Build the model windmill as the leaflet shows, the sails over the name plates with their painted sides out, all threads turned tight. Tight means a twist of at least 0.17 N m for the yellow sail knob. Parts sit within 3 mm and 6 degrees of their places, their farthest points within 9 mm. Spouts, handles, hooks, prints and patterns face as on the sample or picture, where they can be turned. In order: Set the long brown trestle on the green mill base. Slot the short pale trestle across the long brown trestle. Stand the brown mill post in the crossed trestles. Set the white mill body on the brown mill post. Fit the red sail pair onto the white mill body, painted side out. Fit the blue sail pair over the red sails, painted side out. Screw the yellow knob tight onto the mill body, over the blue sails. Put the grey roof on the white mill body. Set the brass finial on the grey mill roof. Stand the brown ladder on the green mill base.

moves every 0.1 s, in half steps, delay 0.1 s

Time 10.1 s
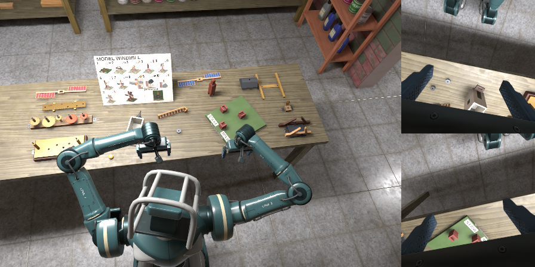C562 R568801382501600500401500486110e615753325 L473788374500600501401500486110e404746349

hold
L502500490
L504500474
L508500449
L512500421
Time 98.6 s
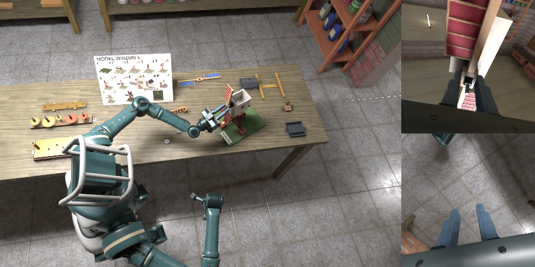C562 R537828319499600499524502597028e527786247 L560805455577465554443499582023e450801444

L505500505
L506500503500500498517
L504500501
L502500500500500500500
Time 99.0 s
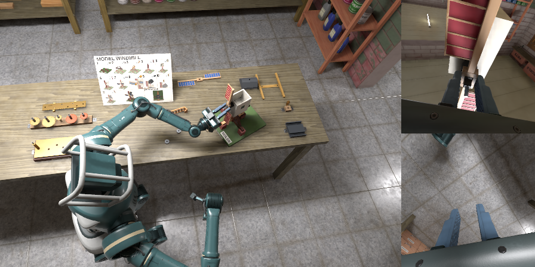C562 R537829319499600499524502597028e527786247 L561805455577464553443500582032e450801444

hold
L498500500
L491504495e497492504
L480510487
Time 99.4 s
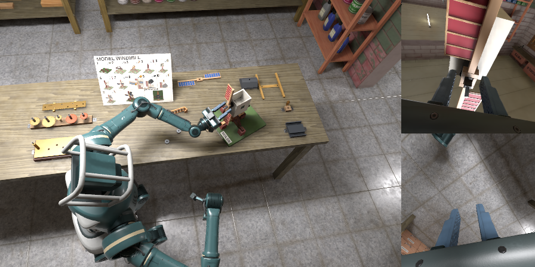C562 R537829319499600499524502597028e527786247 L561805455577465553443500582040e450801444

L464516474
L451524466
L454520469
L469516479
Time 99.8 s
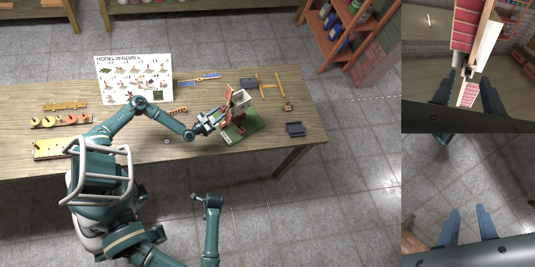C562 R537828319499600499524502597028e527786247 L552809449577465553443499582040e445802447

L485506490
hold
hold
L500500500
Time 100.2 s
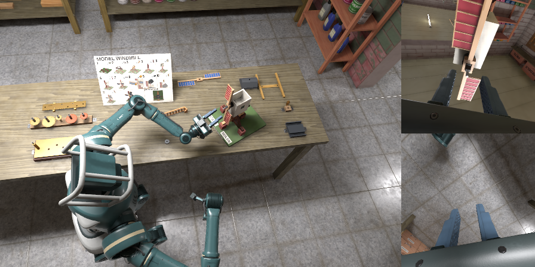C562 R537829319499600499524502597028e527786247 L550810447577465553443500582040e444803447

L498500500
R503496492504500503500 L489498508
R509492483510498504500 L473494520
R517486468517498507500 L450488537e449480530
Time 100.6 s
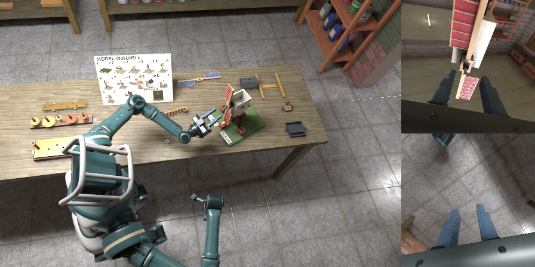C562 R538828318498600501523500597028e526786246 L548810449577465554443499582040e443803448

R523480455524496512500 L429482552e425474539
R527476445528496514500 L418480560e411474539
R529474444530496515500 L417480564
R529474442532494515500 L422478571500500500500
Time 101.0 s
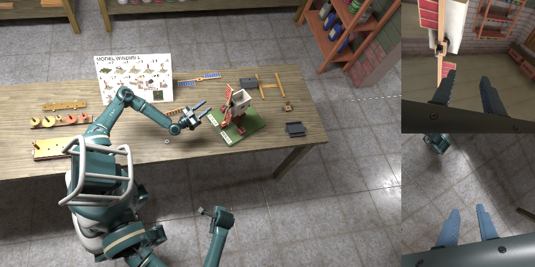C562 R542824308490598519521484596028e518787234 L533806460577465553443499582040e429799455

R529474446530494513500 L430478574
R523480457523496510500 L439478580
R514488472513498506500 L450478587
R506494487506500503500 L461480593e451482502
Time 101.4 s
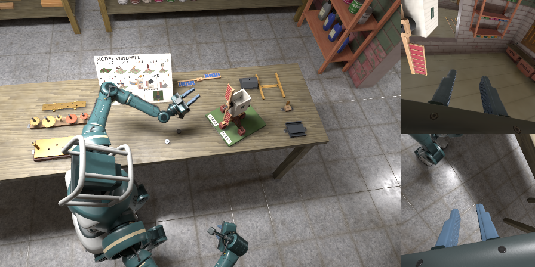C562 R547819298481591537520466592028e509787224 L519801476577465553443499582040e410795460

R503498496502500502500 L471480597e465484501
L482478600e478486501
Re500498500 L490478606
L495478609498498500500
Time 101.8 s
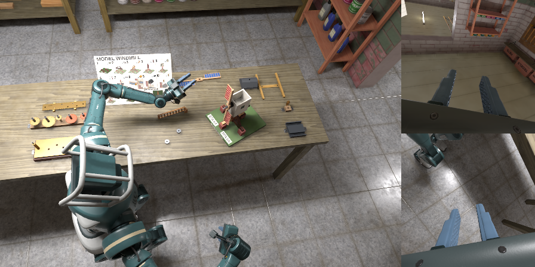C562 R548818297480590539520465591028e509788223 L514797497577464553443499582040e401792460

L498480603
L500488581
L500490555
L500494526
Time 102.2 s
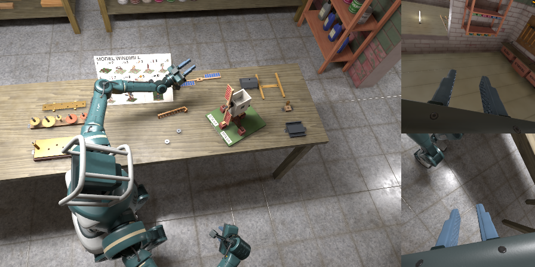C562 R548818297480590539520465592028e509787223 L513793516577465553443500582040e404790460

L499498508
hold
hold
hold
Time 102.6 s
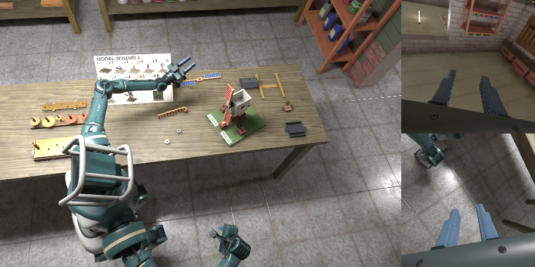C562 R548818297480590539520465592028e509787223 L513792518577465553443500582040e405790460

hold
hold
B502499500
B508497500
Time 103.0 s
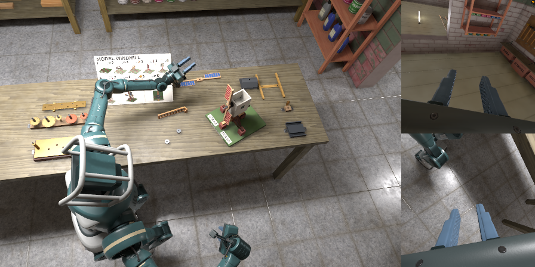C562 R548818297480590539520465592028e509787223 L513792518577465554443500582040e405790460

B516495500
L504502501 B525492500
B533489500
B540487499
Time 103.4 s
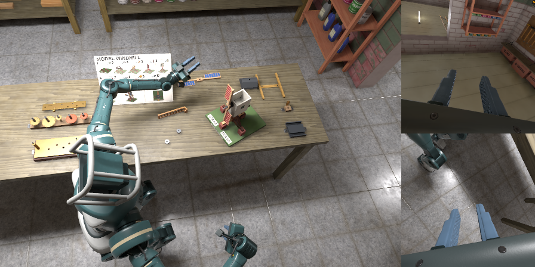C562 R558818298480590539520465592028e519787225 L523792520577465554443500582040e415790462

B547485499
B554482499
B559480500
B563479499
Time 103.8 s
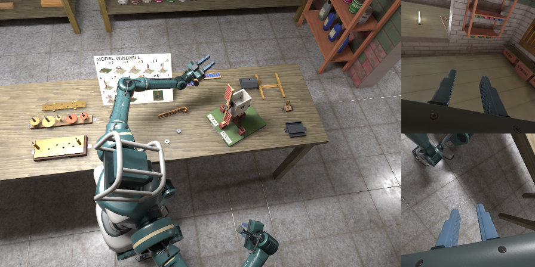C562 R577818301480590539521465591028e535787227 L543792523577465553443500582040e432790465

B564479499
B566479499
B568478500
B567478499
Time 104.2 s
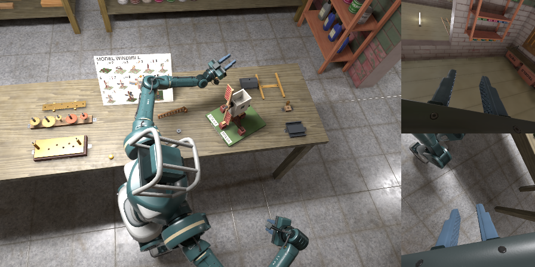C562 R607818306480590539521465591028e563787232 L573792527577465553443500582040e461790469

B566478499
B564479499
B560480499
B555482499
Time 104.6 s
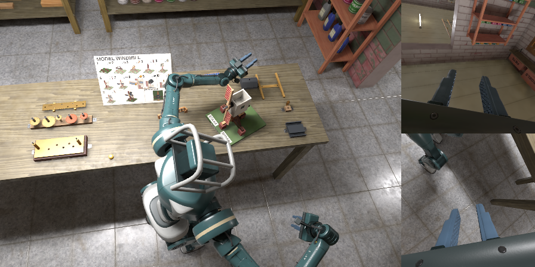C562 R636819310480590539521465591028e593787236 L603793532577465553443500582040e491790474

B549484500
B543486500
B537488500
B529490499
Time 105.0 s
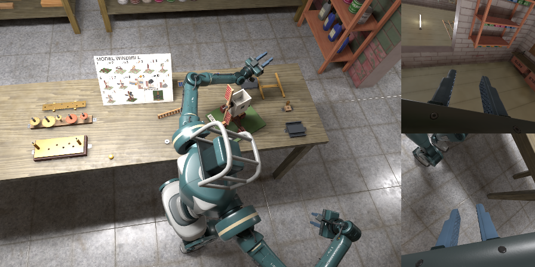C562 R657818313480590539521465591028e615787239 L624793535577465553443500582040e514790477

B521493499
B512496500
hold
hold
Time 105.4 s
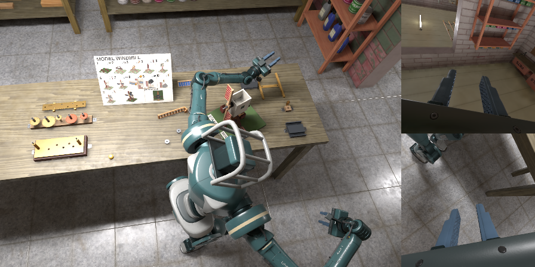C562 R665819314480590539521465591028e625787241 L633793536577465553443500582040e524790479

hold
hold
hold
hold
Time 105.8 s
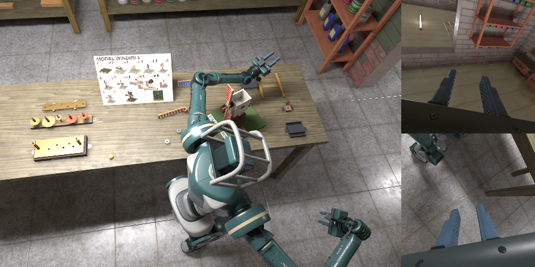C562 R665818314480590539521465591028e625787241 L632792536577465553443500582040e524790479

L491504503497500504506
L483512507494500511500
L468522513491502521500
L455532517489504529500
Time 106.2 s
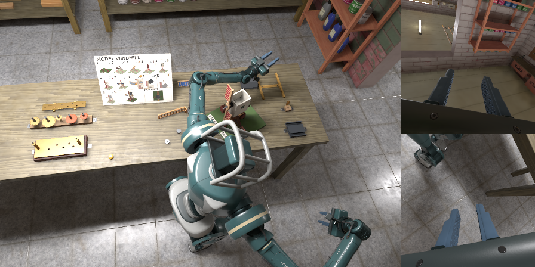C562 R665818314480590539521465591028e625787241 L629795538580473554444498583046e519789479

L447538518487504532500
L445544516485506534500
L446544512487506534500
L446544512486508536500
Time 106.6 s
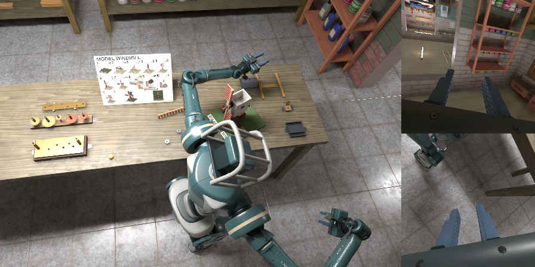C562 R665818314480590539521465591028e625787241 L617804541585499552448493585046e507788477

L444544509486508536500
L442542509486508536500
L441544505486508536500
L436546506486506536500
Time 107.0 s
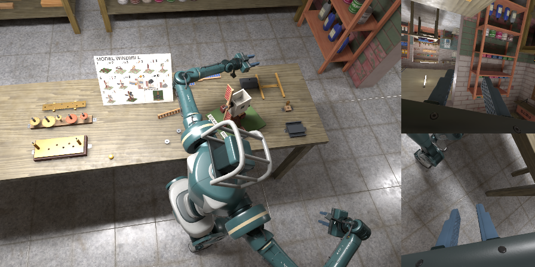C562 R665818314480590539521465591028e625787241 L605813543585527546456489589046e498787475

L434548506486506536500
L435546504486508536500
L433542502486508536500
L429542503488508537500
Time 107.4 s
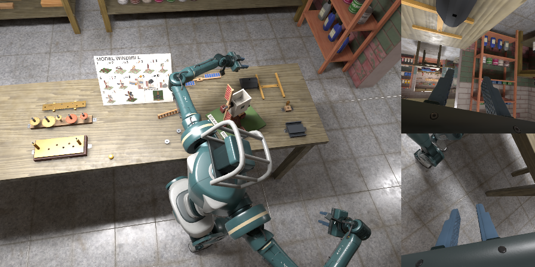C562 R665818314480590539521465591028e625787241 L591823544576553538463487592046e494788474

L427542503488506537500
L425542502486506536500
L423540502487506534500
L419542502486506536500
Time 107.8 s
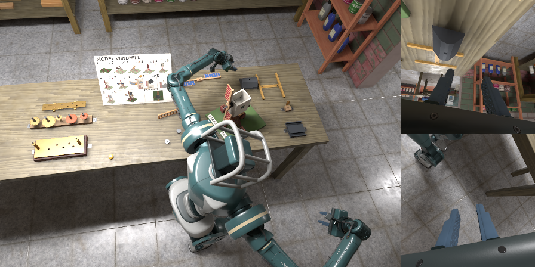C562 R665818314480590539521465591028e625787241 L575832545561574529471487595046e492788473

L415542501486504536500
L413540501486504536500
L411540500484502536500
L413540501484502536500
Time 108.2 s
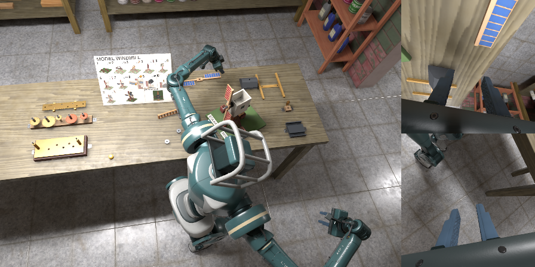C562 R665818314480590539521465591028e625787241 L556841545540590519477490597046e493788473

L411540498484502536500
L412540496486502536500
L414538495486500536500
L420536496485500534500
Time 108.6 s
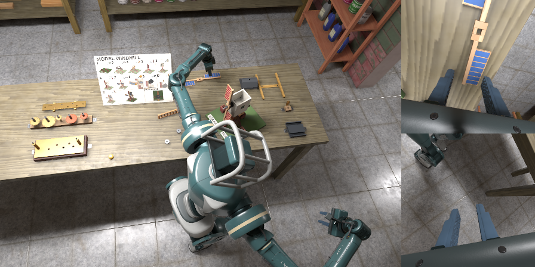C562 R665818314480590539521465591028e625787241 L538849545515599508480495598046e495788474

L438528498488500526500
L460516498493500519500
L478508499496500510500
Le508492501
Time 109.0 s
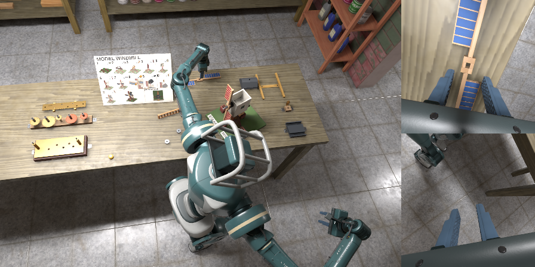C562 R665818314480590539521465591028e625787241 L528853544500600502480498598046e498788475

Le506492501
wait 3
Le506490501
L502502500
hold
L500502500
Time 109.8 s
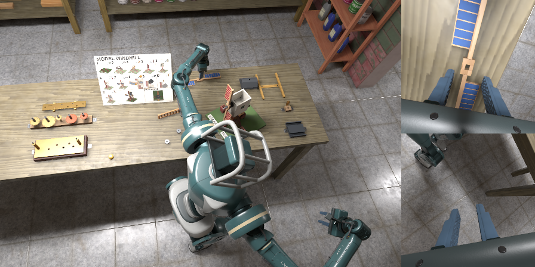C562 R665818314480590539521465591028e625787241 L528854544501600502481498598046e498788475

hold
hold
L498508500
L498520498
L498536498500500502500
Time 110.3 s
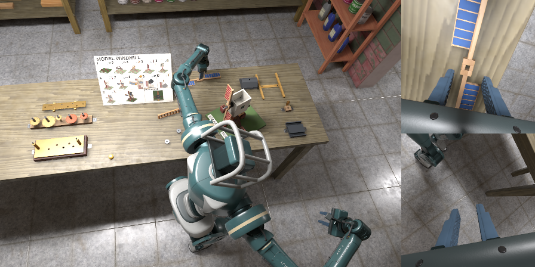C562 R665818314480590539521465591028e625787241 L528856544500600502481498598046e498788475

L500546498
L500548500
L500540500
L500528500
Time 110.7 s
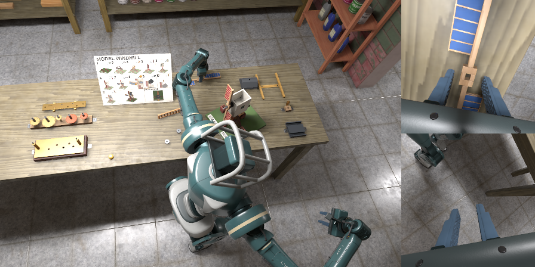C562 R665818314480590539521465591028e625787241 L528864544500600502481498598046e500790476

L500516500
hold
hold
L500500500500502500460
L500500500500500500460
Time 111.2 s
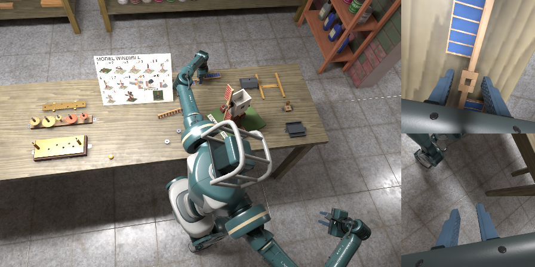C562 R665818314480590539521465591028e625787241 L528867544500600502481498598046e502791476

L500500500500500500460
L500500500500500500463
hold
hold
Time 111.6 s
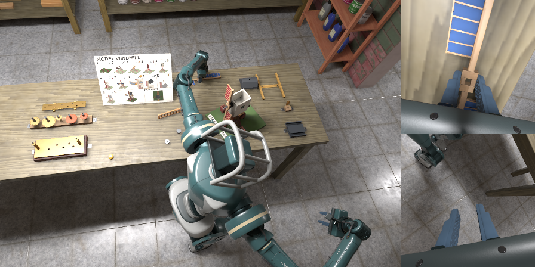C562 R665818314480590539521465591028e625787241 L528867544499600502481498598024e502791476

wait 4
L498498500
hold
hold
L500500500
hold
L500498500
L500492500
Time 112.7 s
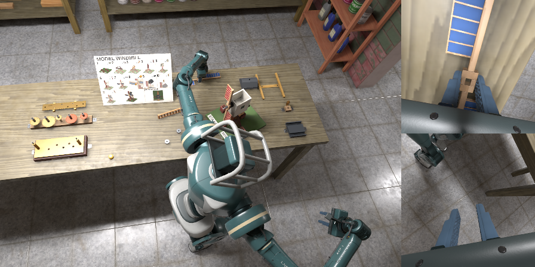C562 R665818314480590539521465591028e625787241 L527867544499600502481498598023e502791476

L500482498
L501466492
L503452482498498500500
L507444467496496497500
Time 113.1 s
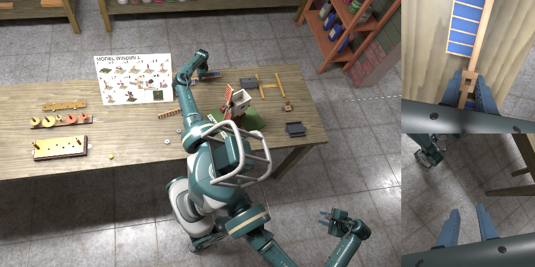C562 R665818314480590539521465591028e625787241 L528862543500600502481498598023e497789475

L509442453494494499500
L512442435492492499500
L516444422492492497500
L517446414490492496500
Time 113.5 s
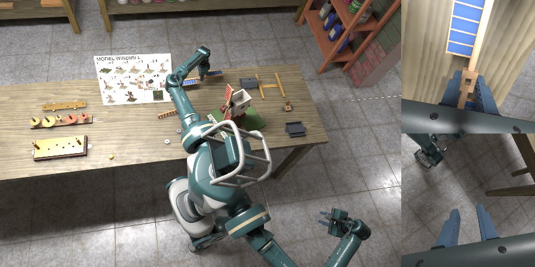C562 R665818314480590539521465591028e625787241 L530849531501600498476502597023e486789470

L518446412488490496500
L518448412488490496500e464512474
L517450414490490498500e469518477
L514462433492492499500e482510487
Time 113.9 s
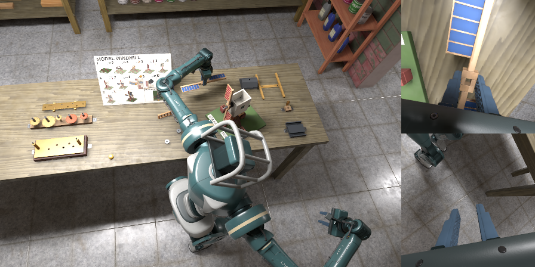C562 R665818314480590539521465591028e625787241 L533838513504600492469509595023e477791465

L509476455494496499500
L505490479
hold
L500500500498500500500
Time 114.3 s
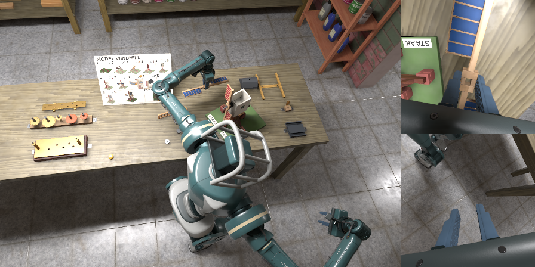C562 R665818314480590539521465591028e625787241 L535833505505599489467512594023e476792464

L500500500
hold
B500500503
B501499509
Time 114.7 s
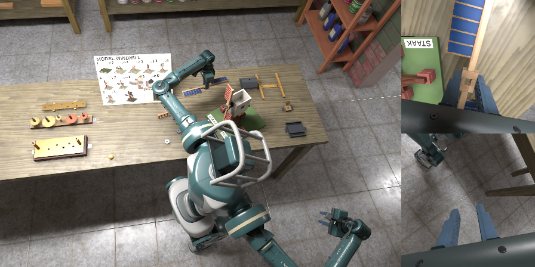C562 R665818314480590539521465591028e625787241 L535833505505599489467512593023e476792464

B502497516
B503496522
B503495528
B504495535
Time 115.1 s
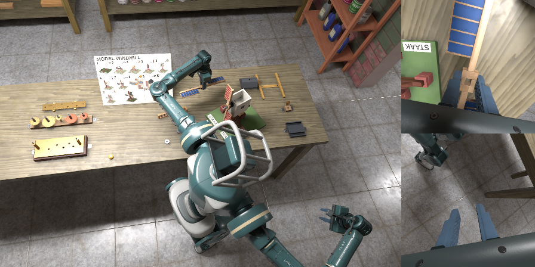C562 R668818320478590538516465592028e633787246 L528833504506599489462512592023e470792459

B505494541
B506493547
B506492552
B507491557
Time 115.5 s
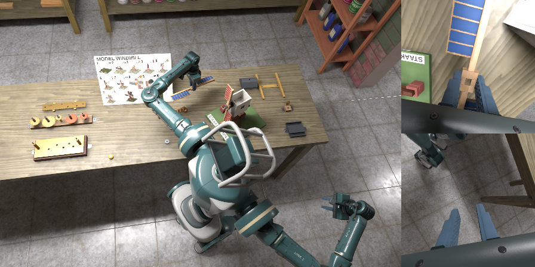C562 R673818336473590535504465594028e649787258 L511833500507599490450512586023e459792447

B507490562
B508490566
B509489570
B510489574
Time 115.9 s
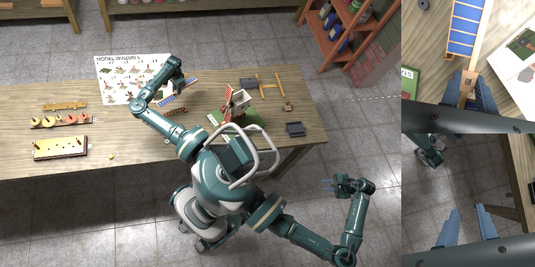C562 R677818359467590529487465593028e669787280 L487833490509599491435512575023e445792428

B510488577
B510488580
B510488582
B511487585
